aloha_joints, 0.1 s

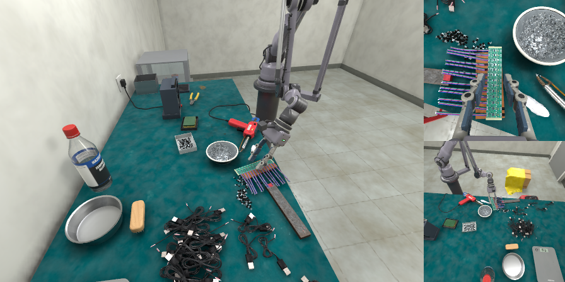R joints -37 46 165 -31 76 68, 438 176 783, 49 -26 -83, -47 -88 0, 38. Camera 934 398 1282, -60 -52 -61, -63 77 -4
[-0.638, 0.799, 2.876, -0.545, 1.327, 1.195, 0.36]

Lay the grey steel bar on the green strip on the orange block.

[-0.631, 0.714, 2.818, -0.531, 1.294, 1.137, 0.36]
